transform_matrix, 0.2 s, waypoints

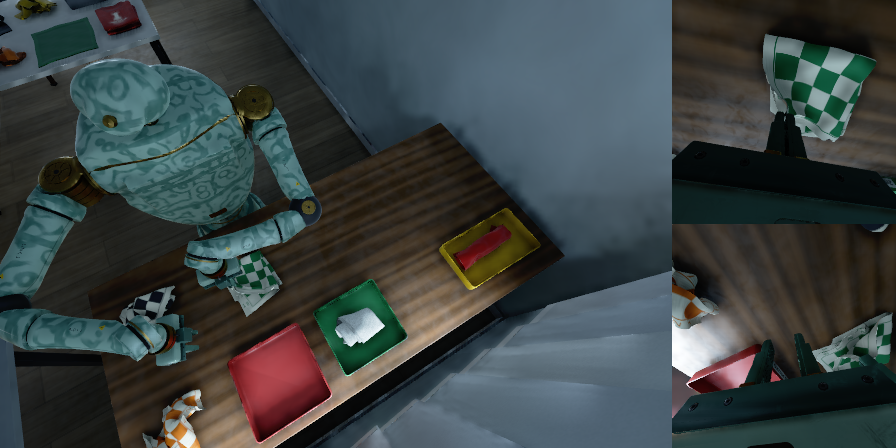R 514 -198 116, 3 13 -99, -97 26 0, 30. L 403 -54 77, 11 -2 -99, 8 100 -1, 2. Base. Camera 763 118 1005, -37 21 -91, 50 87 0
right matrix: -0.254 -0.967 0.032 0.514 -0.958 0.256 0.132 -0.198 -0.135 0.003 -0.991 0.116; gripper: 0.030
left matrix: -0.991 0.076 0.109 0.403 0.074 0.997 -0.017 -0.054 -0.110 -0.008 -0.994 0.077; gripper: 0.002
base: 0.000 0.000 0.000

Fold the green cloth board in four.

right matrix: -0.263 -0.964 0.035 0.510 -0.954 0.266 0.138 -0.175 -0.142 0.003 -0.990 0.108
left matrix: -0.972 0.207 0.109 0.395 0.205 0.978 -0.029 -0.040 -0.113 -0.005 -0.994 0.084; gripper: 0.003
